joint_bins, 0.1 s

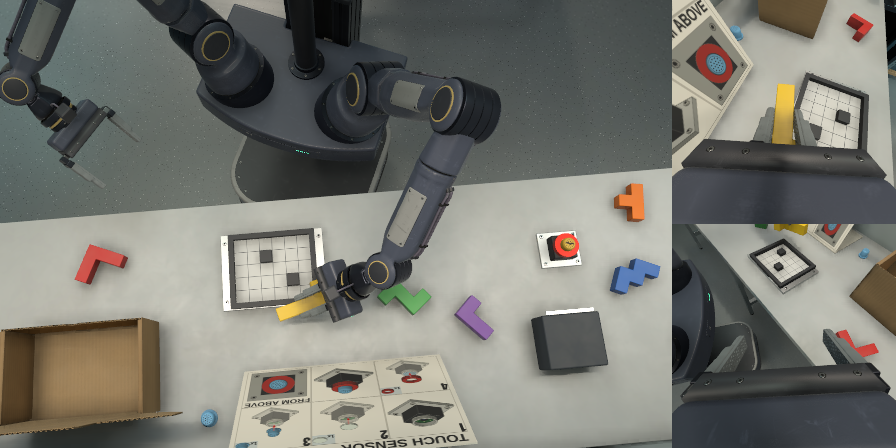R joints 28 4 2 107 30 72 60, 391 -250 168, 20 71 -68, 98 -19 10, 110. L joints 29 25 18 102 34 36 87, 539 204 92, 46 -61 -65, -77 -64 6, 26. Torso joints 405. Base. Camera 639 308 1309, -23 -8 -97, -33 95 0

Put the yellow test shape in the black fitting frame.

128 128 128 128 128 128 128 255 118 133 128 125 119 128 133 3 128 128 128 128
